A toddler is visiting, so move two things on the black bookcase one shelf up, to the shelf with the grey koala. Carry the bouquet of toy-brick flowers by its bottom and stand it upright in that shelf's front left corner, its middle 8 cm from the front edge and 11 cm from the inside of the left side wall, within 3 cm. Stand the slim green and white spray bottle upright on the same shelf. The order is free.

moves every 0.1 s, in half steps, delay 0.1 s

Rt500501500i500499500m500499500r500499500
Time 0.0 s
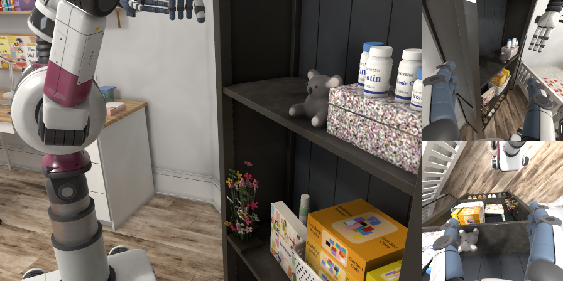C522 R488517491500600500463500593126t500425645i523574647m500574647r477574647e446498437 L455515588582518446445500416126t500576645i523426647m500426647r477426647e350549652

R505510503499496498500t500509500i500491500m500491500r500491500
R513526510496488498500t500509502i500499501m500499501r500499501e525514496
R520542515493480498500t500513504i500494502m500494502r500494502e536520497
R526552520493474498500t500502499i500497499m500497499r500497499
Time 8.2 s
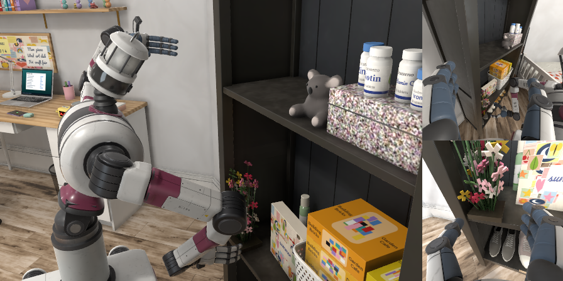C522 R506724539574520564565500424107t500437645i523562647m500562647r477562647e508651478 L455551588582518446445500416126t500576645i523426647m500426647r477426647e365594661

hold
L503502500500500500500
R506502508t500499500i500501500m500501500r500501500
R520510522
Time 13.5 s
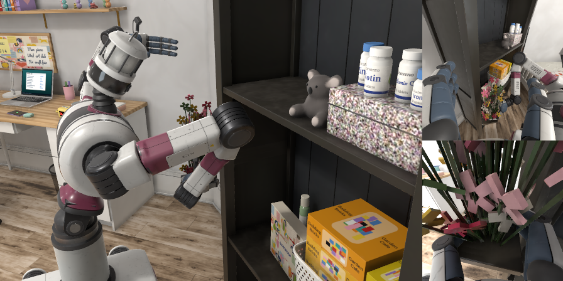C522 R485663569513520597599496487047t500462644i523527645m500527645r477553647e511585485 L455552588582518446445500416126t500576645i523426647m500426647r477426647e365595661

R504390517500476500500e457400437
R508390507502478499500e457416424
R507388499502482499500e461436411
R511390491500486500500e479478381
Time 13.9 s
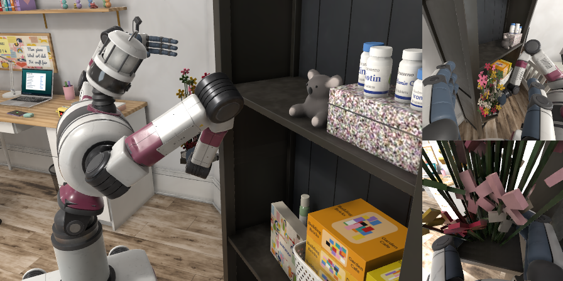C522 R485640573496520598600496505047t500462644i523527645m500527645r477553647e503564472 L455552588582518446445500416126t500576645i523426647m500426647r477426647e364594661

R510390484500488500500e494516361
R510392474500490500500e501546361
R510394468e499558375
R510408468503498500500e502566403
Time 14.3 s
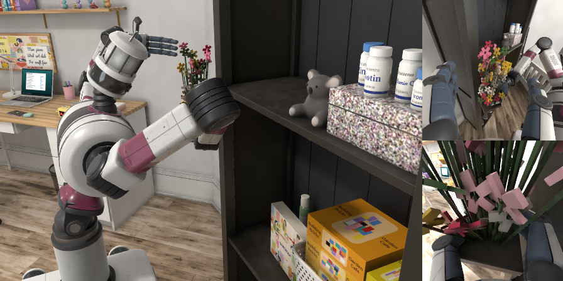C522 R487617570487521597599496514047t500462644i523527645m500527645r477553647e499564446 L455552588582518446445500416126t500576645i523426647m500426647r477426647e365595661

R509422472
R511426473500502500500e522604441
R518416465500504500500
R522404457502506499500
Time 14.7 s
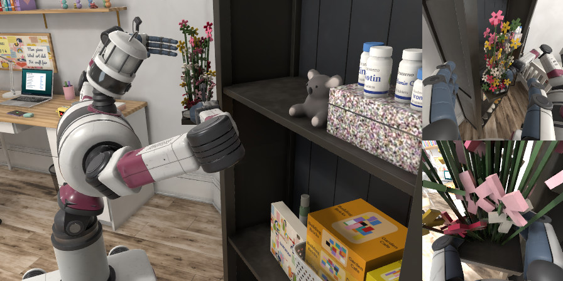C522 R489599564487521597599495514047t500462644i523527645m500527645r477553647e501581428 L455552588582518446445500416126t500576645i523426647m500426647r477426647e365595661

R520400455502506499500
R527402457502510499500
R545410461501516502500
R562420465501520502500e482484484
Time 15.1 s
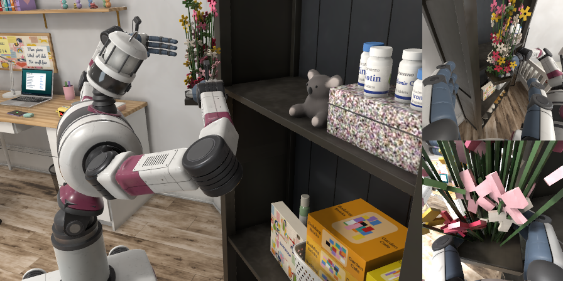C522 R495579554493520598600495508047t500462644i523527645m500527645r477553647e498585420 L455552588582518446445500416126t500576645i523426647m500426647r477426647e365595661

R578436476500524500500e489484496
R591454488500528497500e495480507
R601476504500528500500
R604494514500528500500
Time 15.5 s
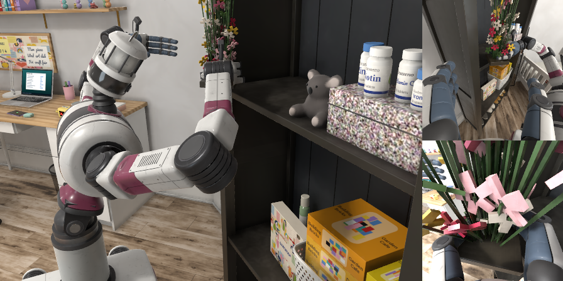C522 R511566549510520597599495491047t500462644i523527645m500527645r477553647e495582418 L455552588582518446445500416126t500576645i523426647m500426647r477426647e365595661

R600510522500526500500
R589518531502522499500
R567526541502516499500e519486539
R545526546499510498500
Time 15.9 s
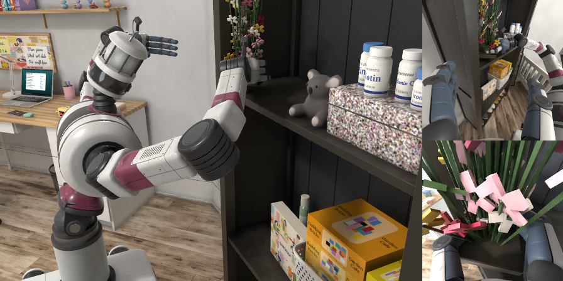C522 R533566553527520594596495474047t500462644i523527645m500527645r477553647e497577424 L455552588582518446445500416126t500576645i523426647m500426647r477426647e365595661

R527522543
R512514534
R504508517
hold
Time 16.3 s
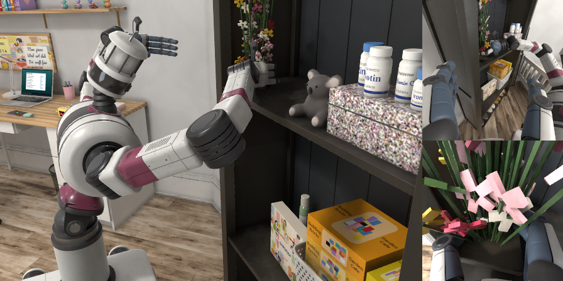C522 R540571561531520593595494470047t500462644i523527645m500527645r477553647e501575432 L455552588582518446445500416126t500576645i523426647m500426647r477426647e365595661

hold
hold
hold
R498500501
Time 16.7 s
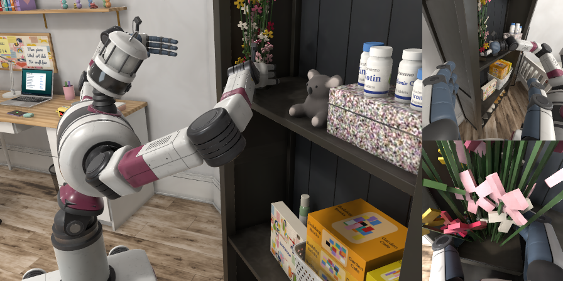C522 R540572562531520593595494470047t500462644i523527645m500527645r477553647e501575433 L455552588582518446445500416126t500576645i523426647m500426647r477426647e365595661

R497504500
R496508498501502502500
R497510497
R499510498
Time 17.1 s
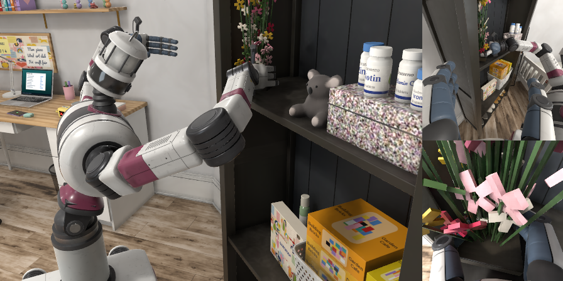C522 R540573562532520593595495469047t500462644i523527645m500527645r477553647e501575432 L455552588582518446445500416126t500576645i523426647m500426647r477426647e365595661

R500510500
R500512500
R500512500
R498512501
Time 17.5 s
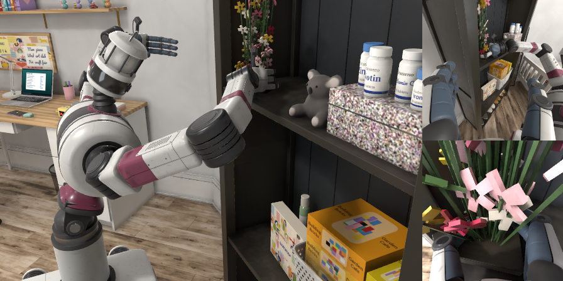C522 R540575562532520593595495469047t500462644i523527645m500527645r477553647e501575432 L455552588582518446445500416126t500576645i523426647m500426647r477426647e365595661

R500498500
hold
hold
hold
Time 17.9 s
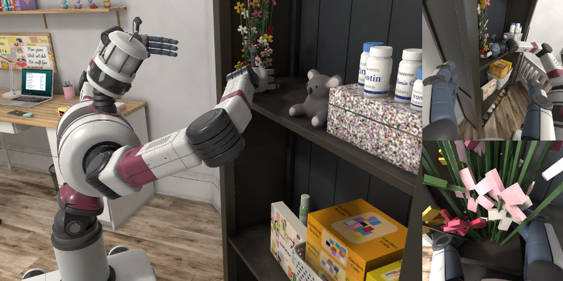C522 R540575562532520593595495469047t500462644i523527645m500527645r477553647e500575432 L455552588582518446445500416126t500576645i523426647m500426647r477426647e365595661

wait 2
R500502500
R500504500
R500504500500500500500
hold
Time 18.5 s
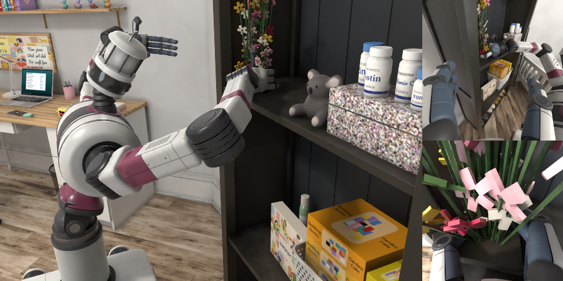C522 R539575562532520593595495469047t500462644i523527645m500527645r477553647e500575432 L455552588582518446445500416126t500576645i523426647m500426647r477426647e365595661

hold
R500500500500500500500
hold
hold
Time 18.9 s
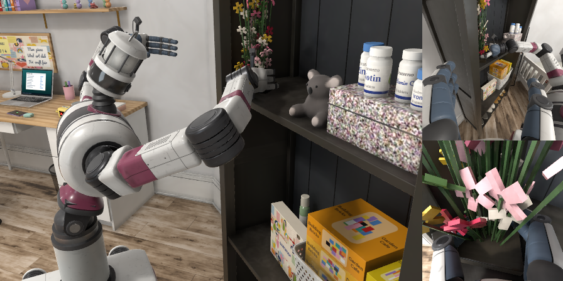C522 R539575562532520593595493469047t500462644i523527645m500527645r477553647e500575432 L455552588582518446445500416126t500576645i523426647m500426647r477426647e365595661

hold
Rt500514498r500477499
Rt500506500r500489500
Rt500499500i500501500m500501500r500501500
Rt500498500i500502500m500502500r500502500
Rt500497500i500504500m500504500r500502500
Rt500495500i500505500m500505500r500503500
Rt500487500i500518501m500518501r500510500
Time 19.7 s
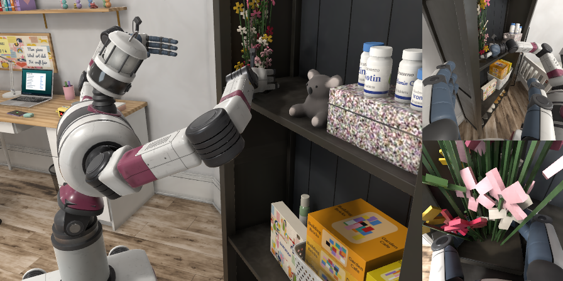C522 R539575562532520593595494469051t500461644i523530645m500530645r477556647e500575432 L455552588582518446445500416126t500576645i523426647m500426647r477426647e365595661

Rt500478499i500526501m500526501r500517500
Rt500472499i500527501m500527501
Rt500474498i500518500m500518500
Rt500477496
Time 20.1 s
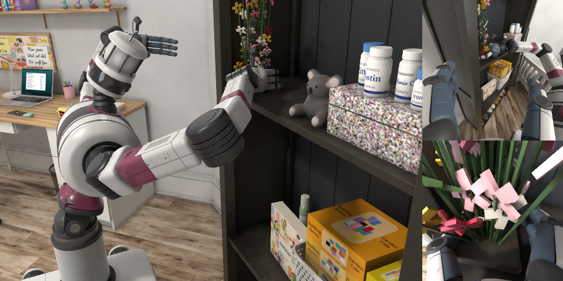C522 R539575562532520593595494469097t500441645i523556647m500556647r477573646e500575432 L455552588582518446445500416126t500576645i523426647m500426647r477426647e365595661

Rt500485496m500504500r500498500
Rt500491497i500502500r500495500
R500502500m500501500r500494500
Rt500499500r500494500
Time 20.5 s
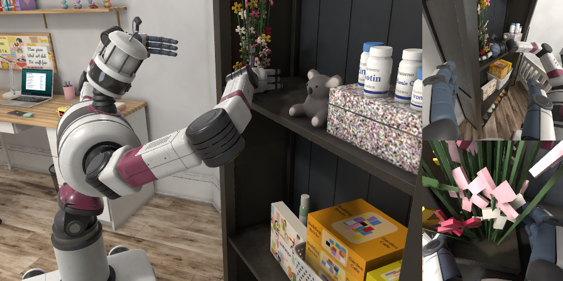C522 R539575562532520593595494469119t500426642i523562647m500562647r477570647e500575432 L455552588582518446445500416126t500576645i523426647m500426647r477426647e365595661

Rt500502501r500494500
Rt500505502r500495500
Rt500507503
Rt500508503
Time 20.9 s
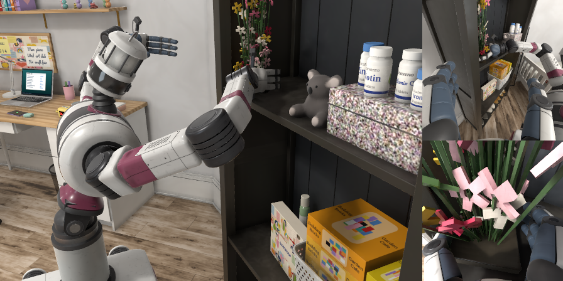C522 R539575562532520593595494469118t500426642i523562647m500562647r477563647e500575432 L455552588582518446445500416126t500576645i523426647m500426647r477426647e365595661

Rt500509503
Rt500509502
Rt500508502
Rt500507501
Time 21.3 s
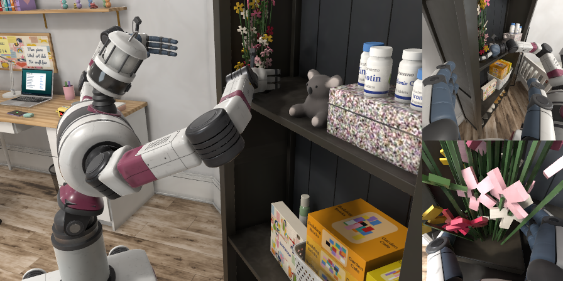C522 R539575562532520593595494469111t500434645i523562647m500562647r477562647e500575432 L455552588582518446445500416126t500576645i523426647m500426647r477426647e365595661

Rt500506501
hold
R497498487t500501500
R488494466501500502500t500497500i500502500m500502500r500502500
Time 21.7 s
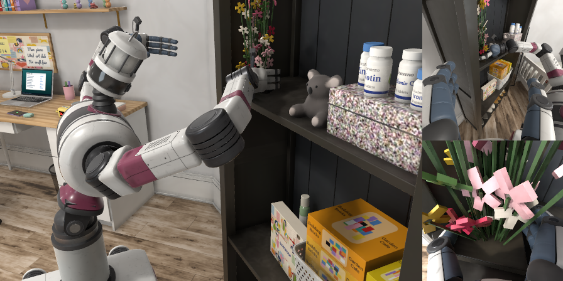C522 R539575562532520593595494469106t500438645i523562647m500562647r477562647e500575432 L455552588582518446445500416126t500576645i523426647m500426647r477426647e365595661

R482488445498500504500t500494500i500504500m500504500r500504500
R480484437494500505500t500495500i500501500m500502500r500501500
R475482430490500510500t500510500i500490500m500490500r500490500
R470482424489500514500t500514500i500488500r500488500
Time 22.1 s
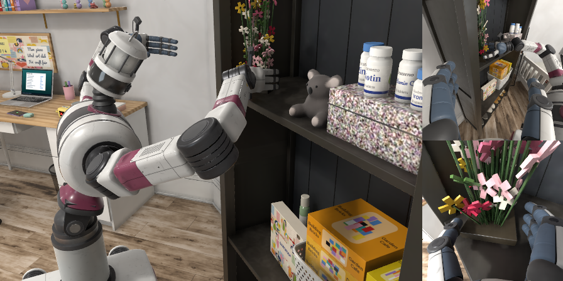C522 R536573550532523592595496468114t500433645i523564647m500565647r477564647e496577423 L455552588582518446445500416126t500576645i523426647m500426647r477426647e365595661

R461482416493498513500i500489500m500489500r500488500e474536446
R447482412499494508500i500489500m500489500r500488500e470552437
R438492414505492506500t500504499i500488500m500489500r500488500e462558433
R428498420508492504500t500504500i500488500m500489500r500488500
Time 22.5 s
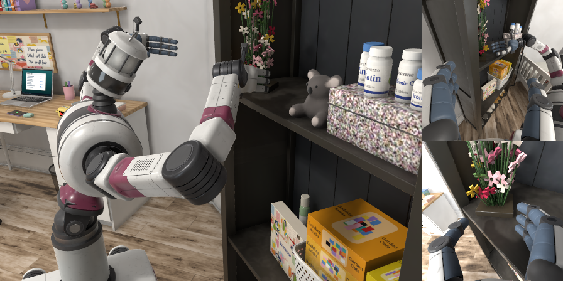C522 R526569532528528592595503470086t500446646i523550647m500550647r477549647e490584411 L455552588582518446445500416126t500576645i523426647m500426647r477426647e365595661

R428518427509492505500t500506500i500489500m500489500r500490500
R433542433509494508500t500508500i500495500m500495500r500495500
R452570444509494511500t500510500i500496500m500495500r500497500
R472592459510494512500t500510500r500498500
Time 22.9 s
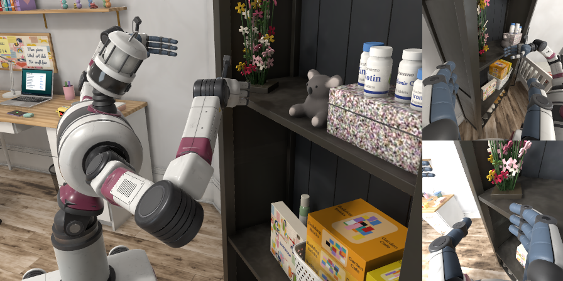C522 R511575517523522595596509475070t500452645i523539647m500540647r477539647e478598397 L455552588582518446445500416126t500576645i523426647m500426647r477426647e365595661

R497602477513494513500t500500499i500498500r500498500
R517606492513496510500t500507499i500494499m500493499r500494499
R534604504512500508500t500501500i500499500m500499500r500499500
R543600515513504507500t500510499i500496500m500496500r500496500
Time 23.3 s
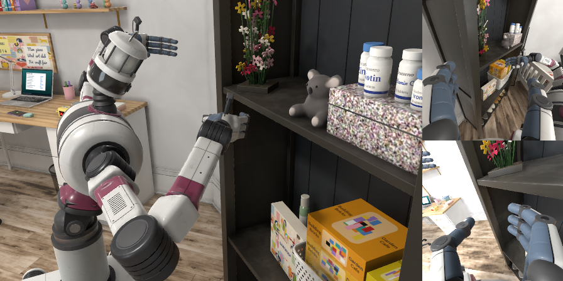C522 R511596513518515597596519479059t500458645i523535646m500535646r477535646e467611389 L455552588582518446445500416126t500576645i523426647m500426647r477426647e365595661

R547594524512512506500t500502500i500502500m500503500r500502500
R548588528511516504500i500502500m500502500r500502500
R543576527507518505500
R536560525501518504500
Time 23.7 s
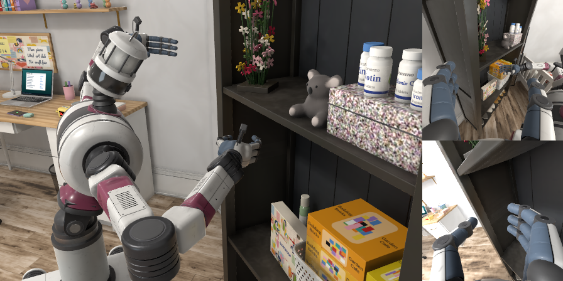C522 R521615518526507596593525473056t500462645i523536646m500536647r477536646e469613390 L455552588582518446445500416126t500576645i523426647m500426647r477426647e365595661

R526544523498516504500e538474521
R526540520495516504500e538464521
R528540521495516504500e542458530
R539554533490520510500e563438552
